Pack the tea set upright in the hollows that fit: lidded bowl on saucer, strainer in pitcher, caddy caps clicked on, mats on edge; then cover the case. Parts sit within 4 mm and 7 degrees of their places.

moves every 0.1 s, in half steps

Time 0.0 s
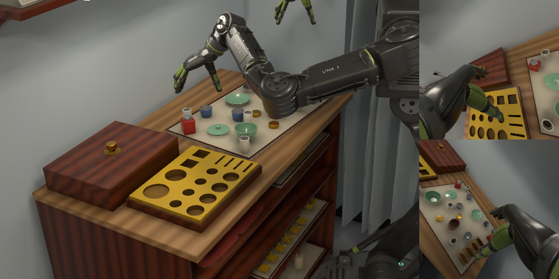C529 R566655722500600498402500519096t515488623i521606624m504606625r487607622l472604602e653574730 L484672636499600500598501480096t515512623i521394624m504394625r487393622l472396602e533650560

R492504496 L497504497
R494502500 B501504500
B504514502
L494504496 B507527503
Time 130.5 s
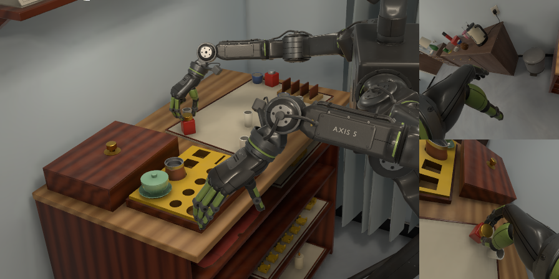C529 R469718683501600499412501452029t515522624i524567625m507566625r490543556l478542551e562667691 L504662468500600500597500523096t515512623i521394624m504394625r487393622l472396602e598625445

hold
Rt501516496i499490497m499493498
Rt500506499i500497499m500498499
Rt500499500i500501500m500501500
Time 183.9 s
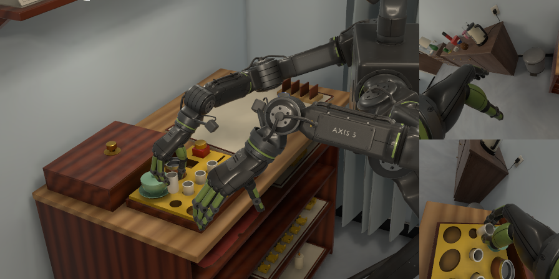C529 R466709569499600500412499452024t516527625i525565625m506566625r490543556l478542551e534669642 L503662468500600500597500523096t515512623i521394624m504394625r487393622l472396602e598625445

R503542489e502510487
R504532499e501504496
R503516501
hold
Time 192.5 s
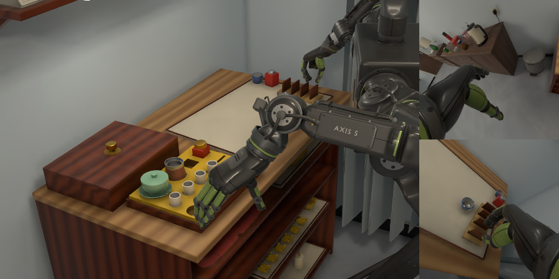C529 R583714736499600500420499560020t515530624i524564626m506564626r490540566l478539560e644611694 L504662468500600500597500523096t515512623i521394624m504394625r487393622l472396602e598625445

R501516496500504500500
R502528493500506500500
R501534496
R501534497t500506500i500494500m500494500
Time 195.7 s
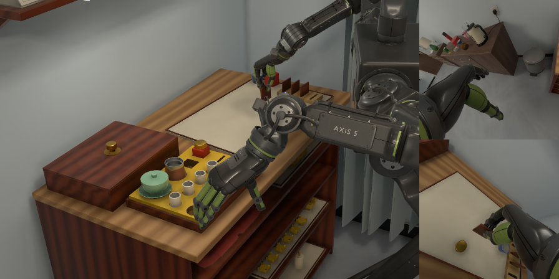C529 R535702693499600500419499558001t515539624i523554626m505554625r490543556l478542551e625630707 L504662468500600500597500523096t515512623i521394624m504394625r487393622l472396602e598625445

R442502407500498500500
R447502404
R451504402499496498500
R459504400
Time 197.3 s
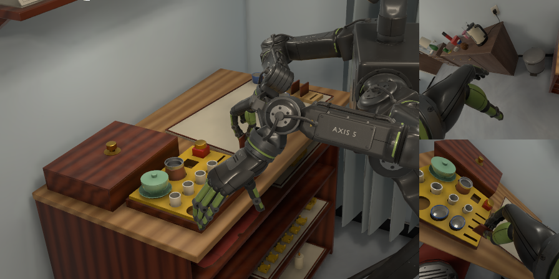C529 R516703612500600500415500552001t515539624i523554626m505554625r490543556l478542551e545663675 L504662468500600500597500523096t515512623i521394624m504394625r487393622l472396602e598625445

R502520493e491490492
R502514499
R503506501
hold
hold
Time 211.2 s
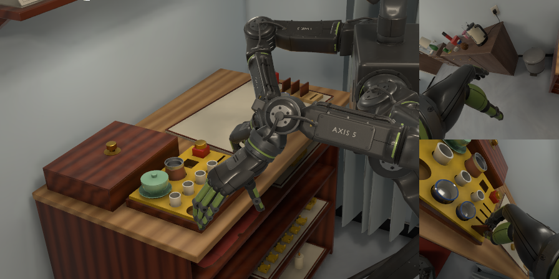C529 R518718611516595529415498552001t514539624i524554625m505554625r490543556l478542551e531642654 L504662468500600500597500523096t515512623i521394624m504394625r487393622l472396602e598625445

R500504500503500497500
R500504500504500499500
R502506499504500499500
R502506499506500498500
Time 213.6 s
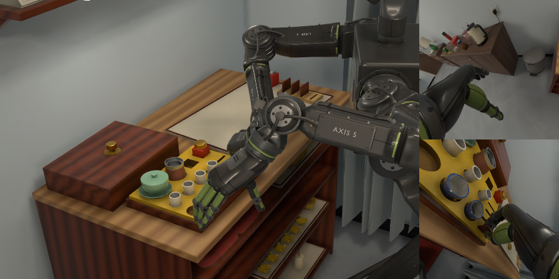C529 R516723610521590538415498552001t514538624i524554625m505554625r490543556l478542551e530646646 L504662468500600500597500523096t515512623i521394624m504394625r487393622l472396602e598625445

Rt501500500i500499500m500499500
Rt500498500i500502500m500502500
Rt500496500i500505500m500504500
Rt501494499i501510500m500508499r500499502l500499501
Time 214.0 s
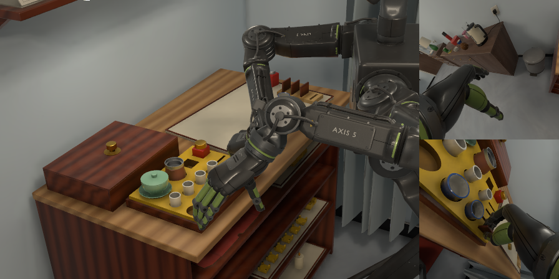C529 R516724610521590538415498552006t513535624i524555625m505556625r490543556l478542551e530646646 L504662468500600500597500523096t515512623i521394624m504394625r487393622l472396602e598625445

Rt501494500i500509500m500507500r500497503l500500503
Rt501497500i500508500m501504500r500498506l500499504
Ri499505500r500499504
R501492502l501498504
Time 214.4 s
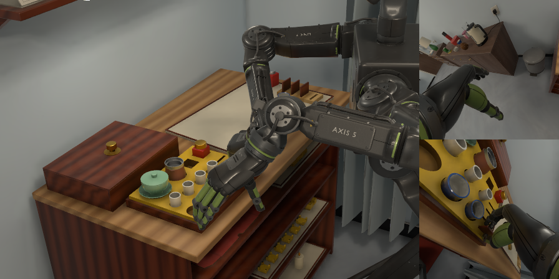C529 R516724610521590538415498552019t515530624i524565625m506563625r490540561l478541555e530646646 L504662468500600500597500523096t515512623i521394624m504394625r487393622l472396602e598625445

R503472501i500500501r500500502
R503454501i500497500r500500502l501499503e499460504
R501442504r500500502l500500502e502448506
R502450520499502503500t500499500i500499500m500501500r500500502e506444519
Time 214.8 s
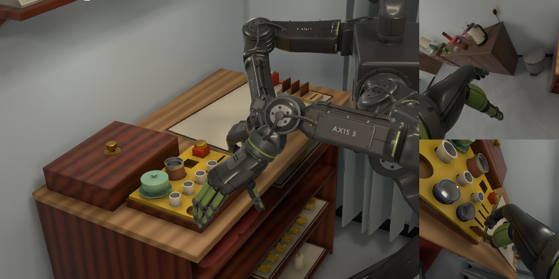C529 R516714610521590538415498552018t515530624i523564625m506563625r490540564l479539559e530639647 L503662468500600500597500523096t515512623i521394624m504394625r487393622l472396602e598625445

R503474547497502503500r500500502e514458544
R503488575495502504500m500501500r500500502e524456566
R506498595495502504500e534452579
R508500607493502504500e548458594
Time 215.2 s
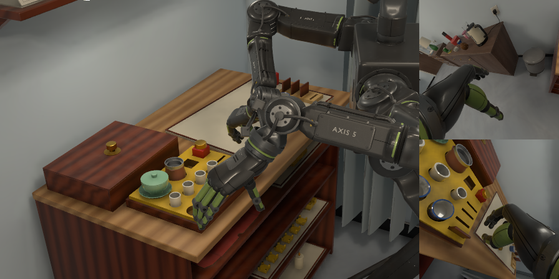C529 R517710625519592535416497554019t515530624i524564626m506564625r490540566l478539559e535630661 L503662468500600500597500523096t515512623i521394624m504394625r487393622l472396602e598625445

R513502609493502504500e561482604
R517502608494502506500e573492609
R520502607494502506500e584492603
R524500606493502504500e601504604
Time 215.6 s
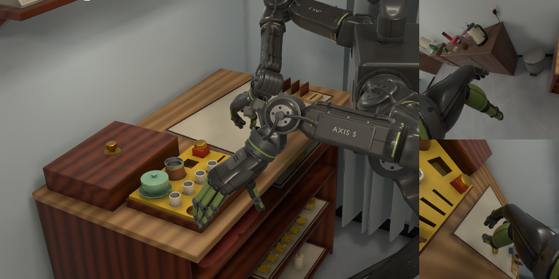C529 R520710648516594529416497555019t515529624i524564626m506564625r490540566l478539559e551628684 L504662468500600500597500523096t515512623i521394624m504394625r487393622l472396602e598625445

R528504604491502505500e623530605
R532504605491502505500e643548596
R537502606494502506500e654548578
R542502604494502506500
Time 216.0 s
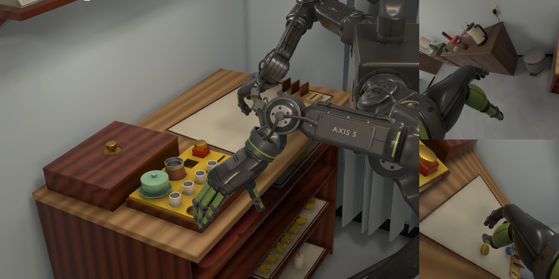C529 R526710670513597522417498556019t515529624i524564626m506564625r490540566l478539559e581637705 L504662468500600500597500523096t515512623i521394624m504394625r487393622l472396602e598625445

R544502603494502506500
R548504600493502504500
R551502597493504504500
R554502594491504505500
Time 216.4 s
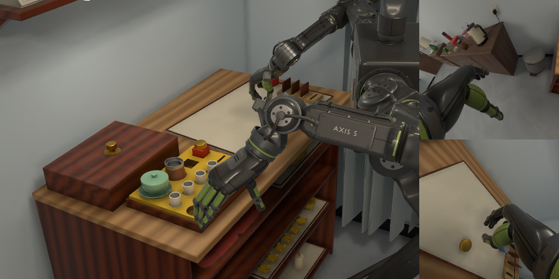C529 R535710690510598517418498557019t515529624i524564626m506564625r490540566l478539559e614643710 L504662468500600500597500523096t515512623i521394624m504394625r487393622l472396602e598625445

R558504593491502505500e634534471
R560504592494502506500e622536462
R562504587494502506500
R565502584493502504500
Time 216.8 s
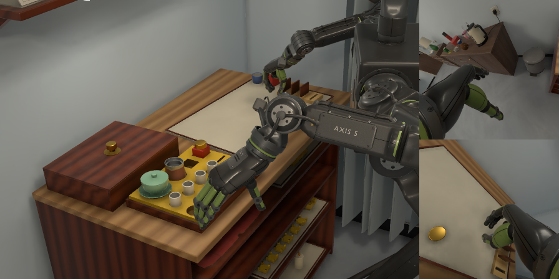C529 R549710712505599510419498559019t515529624i524564626m506564625r490540566l478539559e641649702 L504662468500600500597500523096t515512623i521394624m504394625r487393622l472396602e598625445

R567502583493502504500
R569504581493502504500e565504460
R571504576493502504500e551500464
R567502569493502504500e541496470
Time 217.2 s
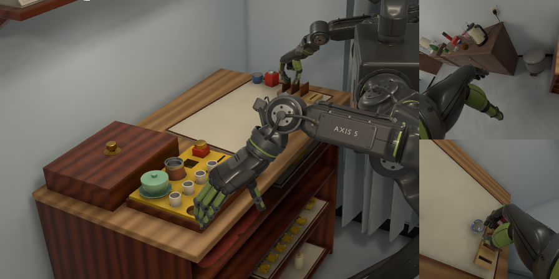C529 R562711728502600505420498560019t515529624i524564626m506564625r490540566l478539559e655650694 L504662468500600500597500523096t515512623i521394624m504394625r487393622l472396602e598625445

R559502558495502504500e532496475
R548504545497500503500
R537506534497500503500
R524510522
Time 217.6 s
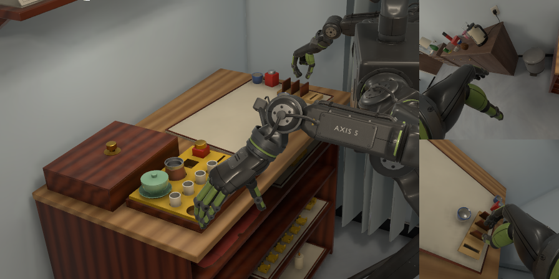C529 R575711740498600501421498561019t515529624i524564626m506564625r490540566l478539559e660649690 L504662468500600500597500523096t515512623i521394624m504394625r487393622l472396602e598625445

R509518510
R501520502
hold
hold
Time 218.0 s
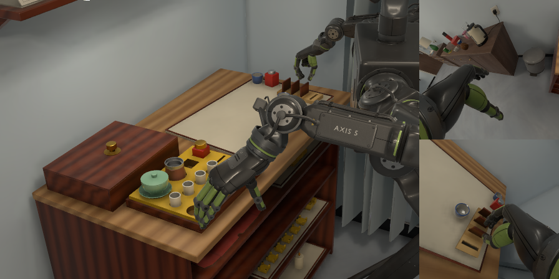C529 R577713742498600501421498561019t515529624i524564626m506564625r490540566l478539559e660650689 L504662468500600500597500523096t515512623i521394624m504394625r487393622l472396602e598625445

hold
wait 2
R498504501
R498506501
R494516502499500498500
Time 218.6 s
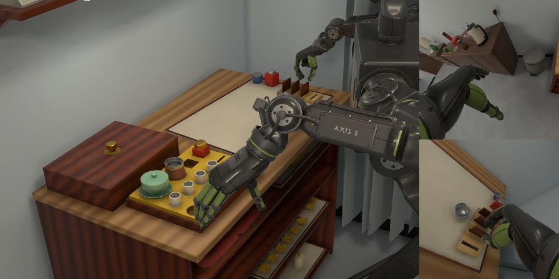C529 R577714742499600501421498561019t515529624i524564626m506564625r490540566l478539559e660650689 L504662468500600500597500523096t515512623i521394624m504394625r487393622l472396602e598625445

R492526502
R494532502
R498534501t500505500i500494500m500495500e493510504
R498528501e498508501
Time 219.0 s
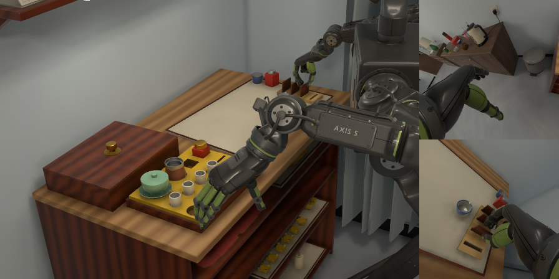C529 R576721742499600500421499561014t515532624i524561626m507561625r490540566l478539559e658651691 L504662468500600500597500523096t515512623i521394624m504394625r487393622l472396602e598625445

R498520501500500500500i500494500m500495500e500502500
R497512499t500504500i500494500m500495500e500500500
Rt500504500i500494500m500495500
Rt500504500i500494499m500495500
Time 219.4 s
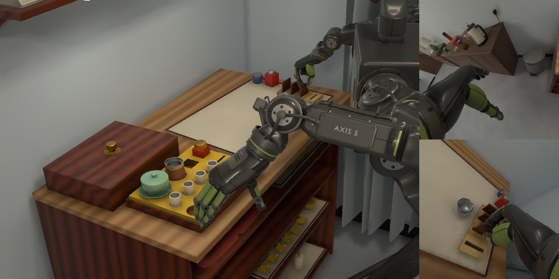C529 R576722742499600500421499561004t515536625i524554626m507555626r490540566l478539559e657651691 L504662468500600500597500523096t515512623i521394624m504394625r487393622l472396602e598625445

Rt500499500i500498499m500495500
Rt501508497i499496498m499497498r500500499
Rt502516494i498493497m499495496r500500497l501500497
Rt503522491i498491496m499493495
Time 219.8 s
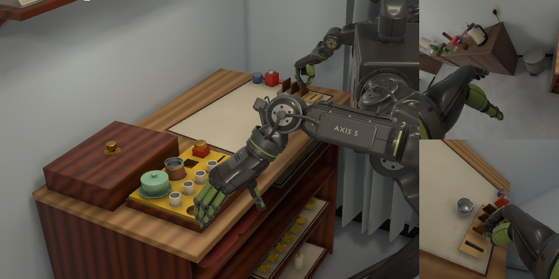C529 R576722742499600500421499561001t515537624i524553625m506554625r490540564l479539558e657651691 L504662468500600500597500523096t515512623i521394624m504394625r487393622l472396602e598625445

Rt503520492i498490496r500500497
Rt502519493r500500497l501500498
Rr500500497l500500498
R497502499r500500497l500500498
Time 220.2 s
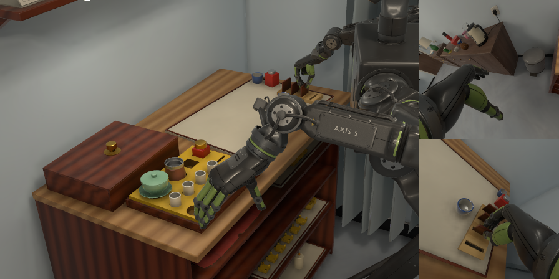C529 R576722742499600500421499561001t515537624i525553625m506554625r490540561l479539555e657651691 L504662468500600500597500523096t515512623i521394624m504394625r487393622l472396602e598625445

R495504497r500500497l500500498
hold
Rr500501498l500501498
hold
hold
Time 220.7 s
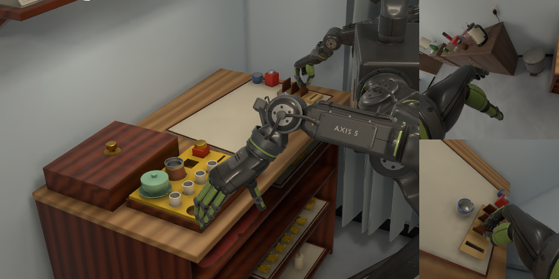C529 R576722742499600500421499561001t515537624i525553625m506554625r491541558l479540552e657651691 L504662468500600500597500523096t515512623i521394624m504394625r487393622l472396602e598625445

R497482499i496490496r499501499l500501499
R497458499
R498436501e510490492
R496426499t503519493r500501499l500501499e510490492
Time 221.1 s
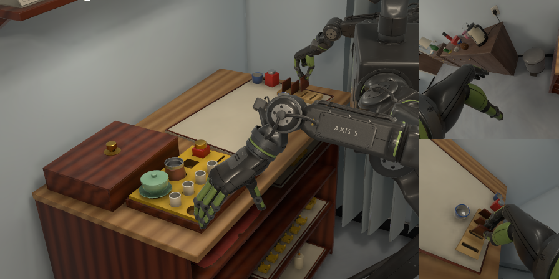C529 R575711742499600500421499561001t514538624i523553625m506554625r490541557l478541551e659650690 L504662468500600500597500523096t515512623i521394624m504394625r487393622l472396602e598625445

R487432492e502486499
R473450482e494488506
R450476462e485496513
R429496445500498500500
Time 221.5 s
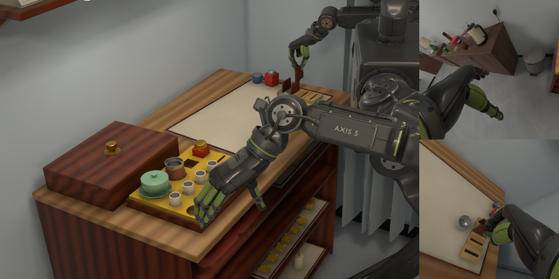C529 R568702735499600501421499561001t514538624i523553625m506554625r490542556l478542551e658648691 L504662468500600500597500523096t515512623i521394624m504394625r487393622l472396602e598625445

R419502434500496500500
R418504428
R421504425500498500500e450498533
R424504422e442500534
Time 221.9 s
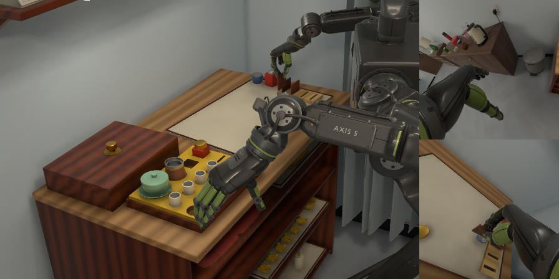C529 R551702719499600501419499559001t514538624i523553625m506554625r490542556l478542551e648647698 L504662468500600500597500523096t515512623i521394624m504394625r487393622l472396602e598625445

R425502419500498500500e432496535
R428502416500496500500
R433504412
R437504411498498501500
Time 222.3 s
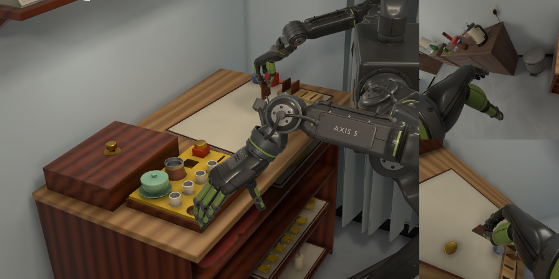C529 R536702700499600501418499558001t514538624i523553625m506554625r490542556l478542551e632645706 L504662468500600500597500523096t515512623i521394624m504394625r487393622l472396602e598625445

R441502410498498501500
R444502407500498500500
R447504404500496500500
R452502400
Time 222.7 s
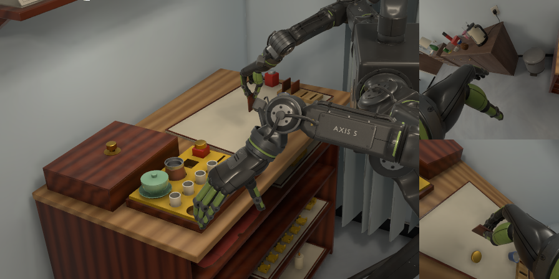C529 R524702679499600500417499556001t514538624i523553625m506554625r490542556l478542551e609642710 L504662468500600500597500523096t515512623i521394624m504394625r487393622l472396602e598625445

R459502400500498500500e384480492 Le498498501
R461502399500498500500
R464502398500498500500
R470504396499498498500
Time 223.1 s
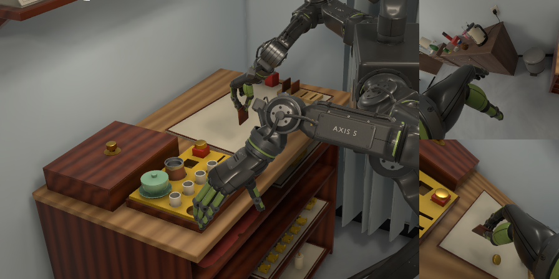C529 R516702656500600501416500555001t514538624i523553625m506554625r490542556l478542551e583639706 L504662468500600500597500523096t515512623i521394624m504394625r487393622l472396602e598625445

R476502396500496500500e390488452
R480502395e392490441
R483500396498498501500e400492434
R488502399497498499500
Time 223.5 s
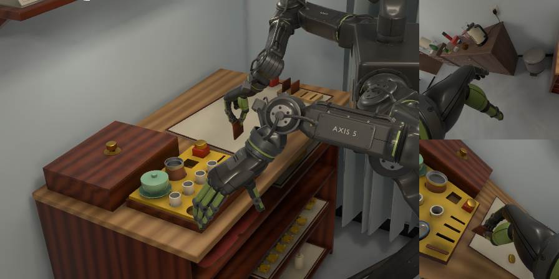C529 R512702636500600501415500553001t514538624i523553625m506554625r490542556l478542551e559638693 L504662468500600500597500523096t515512623i521394624m504394625r487393622l472396602e598625445

R492502410
R496502423500498500500
R498502442
R501504460
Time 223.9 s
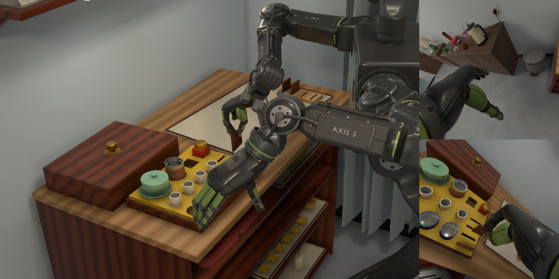C529 R510703618500600501415500552001t514538624i523553625m506554625r490542556l478542551e545640679 L503662468500600500597500523096t515512623i521394624m504394625r487393622l472396602e598625445

R501514479e483498480
R502520493498498501500 Le497506499
R501516502t502518493r500501500
hold
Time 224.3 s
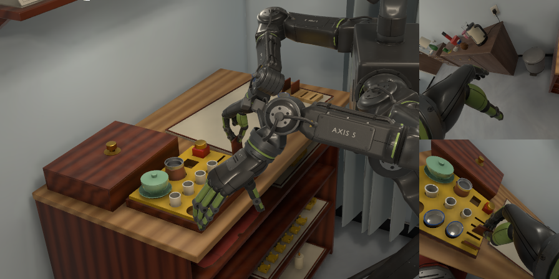C529 R510706616500600500414500552001t514538624i523553625m506554625r490543556l478542551e543642677 L504662468500600500597500523096t515512623i521394624m504394625r487393622l472396602e598625445

hold
hold
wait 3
R505502503
hold
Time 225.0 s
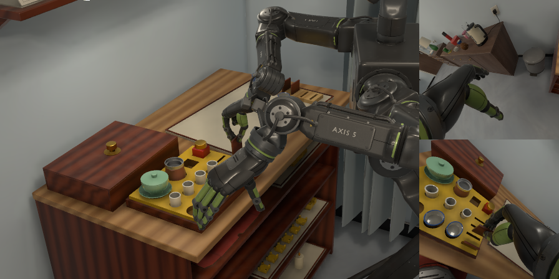C529 R510705616500600500414500552001t514538624i523553625m506554625r490543556l478542551e543642677 L504662468500600500597500523096t515512623i521394624m504394625r487393622l472396602e598625445

R503500503
hold
hold
R502510499506502498500
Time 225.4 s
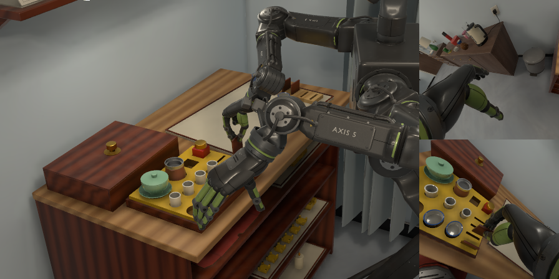C529 R510705616500600500414500552001t514538624i523553625m506554625r490543556l478542551e543642677 L504662468500600500597500523096t515512623i521394624m504394625r487393622l472396602e598625445

R501516496510502499500
R502522493512502498500
R502524493514504498500
R501522496511504496500e482500470
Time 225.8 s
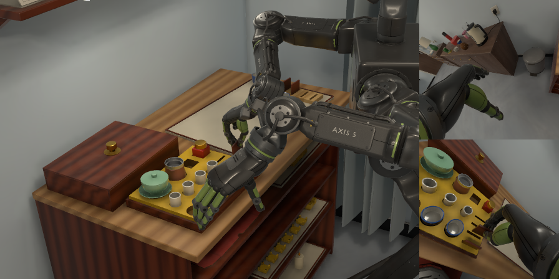C529 R510709615502600509416497554001t514538624i523553625m506554625r490543556l478542551e539644671 L504662468500600500597500523096t515512623i521394624m504394625r487393622l472396602e598625445

R501520497508502498500e487496479
R502518499 Le498500501
R503518501
R503512501
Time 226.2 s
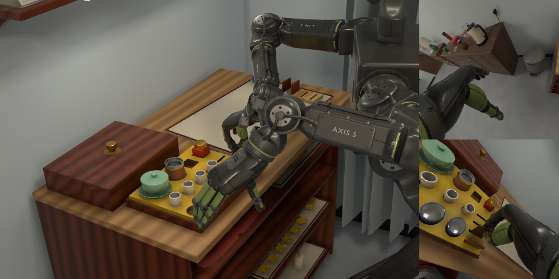C529 R510712615503599513416496554001t514538624i523553625m506554625r490543556l478542551e537644667 L504662468500600500597500523096t515512623i521394624m504394625r487393622l472396602e598625445

R503508501
hold
hold
hold
R502508499
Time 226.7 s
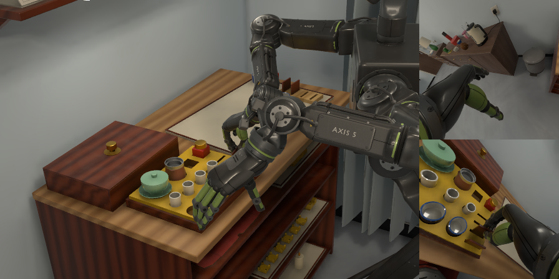C529 R510714614503599513416496554001t514538624i523553625m506554625r490543556l478542551e537645667 L504662468500600500597500523096t515512623i521394624m504394625r487393622l472396602e598625445

R502514499
R499512498
R498508494499500503500
R499506498497500503500
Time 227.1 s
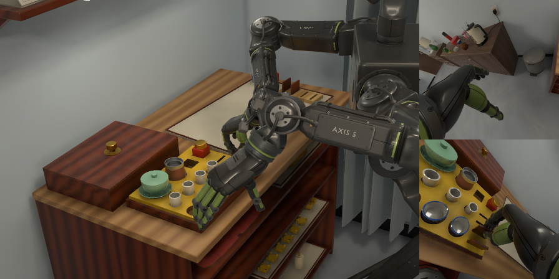C529 R510716614503599512416496554001t514538624i523553625m506554625r490543556l478542551e537646666 L504662468500600500597500523096t515512623i521394624m504394625r487393622l472396602e598625445

R501506504495500504500
R504504505495500504500
R504504505495500504500
R503506503495500504500
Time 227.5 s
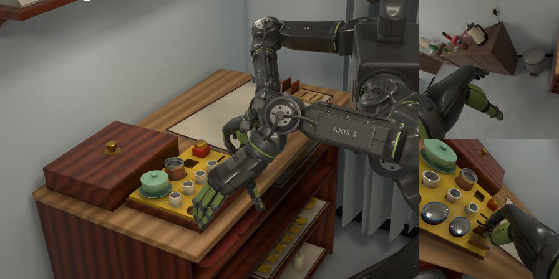C529 R510716614501600509416495554001t514538624i523553625m506554625r490543556l478542551e538647668 L504662468500600500597500523096t515512623i521394624m504394625r487393622l472396602e598625445

R503506503495500504500
R504504505495500504500
R504504505494500502500
R503506503494500502500
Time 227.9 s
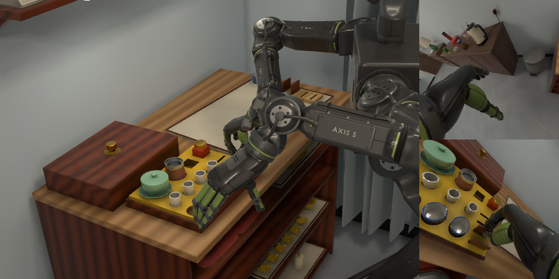C529 R510717614498600505416496554001t514538624i523553625m506554625r490543556l478542551e539648671 L504662468500600500597500523096t515512623i521394624m504394625r487393622l472396602e598625445

R503506503495500504500
R504504505495500504500t501519493m500493497
R504504505495500504500
hold
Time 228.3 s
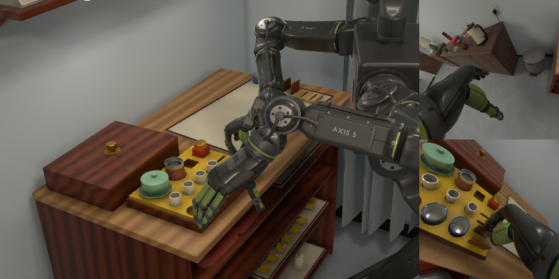C529 R511718615496600502416496555001t514538624i523553625m506554625r490543556l478542551e541649673 L504662468500600500597500523096t515512623i521394624m504394625r487393622l472396602e598625445

hold
hold
R501510502
R503520503498500501500
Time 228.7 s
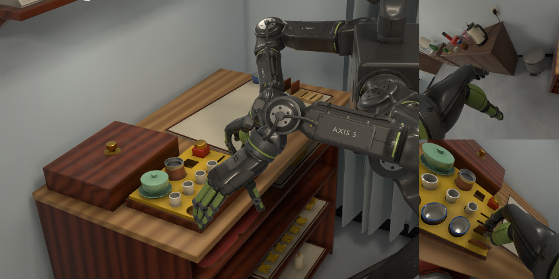C529 R511718615496600501416496555001t514538624i523553625m506554625r490543556l478542551e541649673 L504662468500600500597500523096t515512623i521394624m504394625r487393622l472396602e598625445

R504522505
R504518505499500503500
R503510503499500503500
R503504501
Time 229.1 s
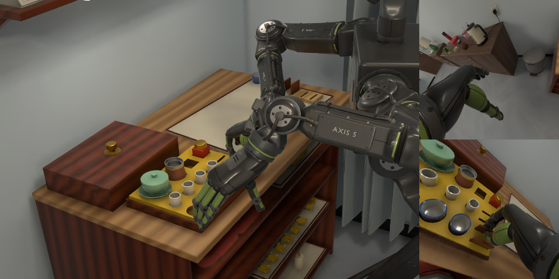C529 R511722615495600500416496555001t514538624i523553625m506554625r490543556l478542551e541652674 L504662468500600500597500523096t515512623i521394624m504394625r487393622l472396602e598625445

hold
hold
Rt501509497i499495498m500496498
Rt501500500i500499500m500499500
Rt500498500i500502500m500502500
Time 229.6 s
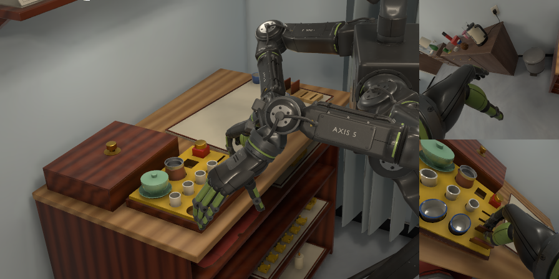C529 R511722615494600500416496555003t514536624i523554626m507555625r490543556l478542551e541652674 L504662468500600500597500523096t515512623i521394624m504394625r487393622l472396602e598625445

Rt500496500i500504500m500504500
Rt500495500i500508500m500507500r500499502l500499501
Rt501496500i500507500r500500504l501497503
Rt501499500i500504500r500499503l500499504
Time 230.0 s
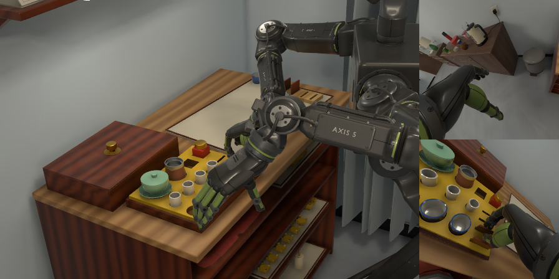C529 R511722615495600500416496555015t514532624i523561626m507562625r490542559l478540553e541652674 L504662468500600500597500523096t515512623i521394624m504394625r487393622l472396602e598625445

Rt501500500r500498506l500499503
R501492502r500498505l501499505
R503472501r500499505
R503456501i501500500r500500502l501500504
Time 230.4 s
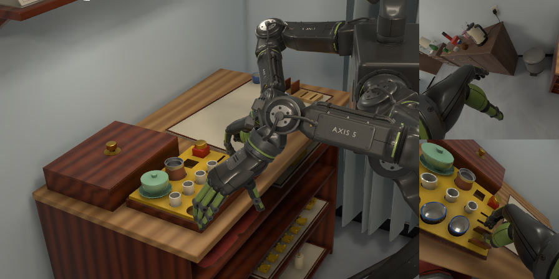C529 R511719615494600500416496555015t515532624i523562626m507562626r490540564l479539558e542650674 L504662468500600500597500523096t515512623i521394624m504394625r487393622l472396602e598625445

R501450504r500500502l500500502e501462504
R504458520t500498500i500502500m500502500r500500501e510460518 Le498498501
R507478546500502500500e528472541
R512494574e550480562
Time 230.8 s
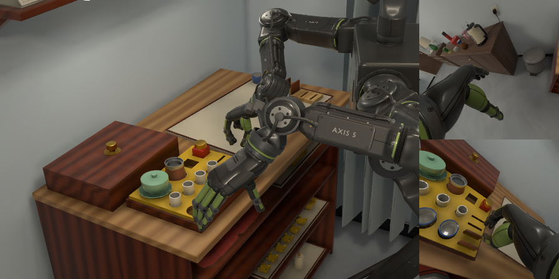C529 R512710622495600500417495555018t515530624i523563626m507564626r490540566l479539560e545644679 L503663468500600500597500523096t515512623i521394624m504394625r487393622l472396602e598625445

R514498594
R519502603501502497500
R522502604
R524502604e604486567
